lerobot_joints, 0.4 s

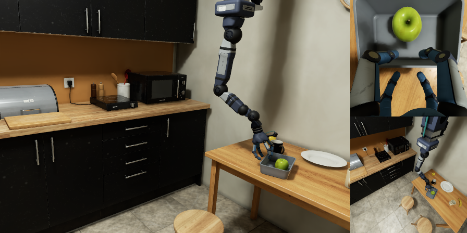R joints 76 -14 82 -3 -45 133, 80 -274 822, 13 -38 -92, -87 40 -28, 65, tips 0 -40 147, 41 0 147, 0 41 146, -41 0 147. Torso joints 593. Base. Camera -1336 -1073 1431, 63 74 -25, 77 -64 5
{"j1.pos": 75.9, "j2.pos": -13.9, "j3.pos": 82.0, "j4.pos": -2.5, "j5.pos": -44.5, "j6.pos": 133.1, "grip.pos": 44, "thumb_x.pos": 0.0, "thumb_y.pos": -40.4, "thumb_z.pos": 146.7, "index_x.pos": 40.6, "index_y.pos": 0.3, "index_z.pos": 146.8, "middle_x.pos": -0.1, "middle_y.pos": 40.9, "middle_z.pos": 146.5, "ring_x.pos": -41.0, "ring_y.pos": -0.2, "ring_z.pos": 146.8, "t1.pos": 593.0, "forward.pos": 0.0, "left.pos": 0.0, "turn_left.pos": 0.0}

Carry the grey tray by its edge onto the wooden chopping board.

{"j1.pos": 75.6, "j2.pos": -11.3, "j3.pos": 72.8, "j4.pos": -2.1, "j5.pos": -37.9, "j6.pos": 132.9, "grip.pos": 34, "thumb_x.pos": 0.0, "thumb_y.pos": -32.2, "thumb_z.pos": 146.7, "index_x.pos": 32.7, "index_y.pos": 0.3, "index_z.pos": 146.8, "middle_x.pos": -0.1, "middle_y.pos": 33.0, "middle_z.pos": 146.4, "ring_x.pos": -33.1, "ring_y.pos": -0.2, "ring_z.pos": 146.8, "t1.pos": 593.0, "forward.pos": 0.0, "left.pos": 0.0, "turn_left.pos": 0.0}
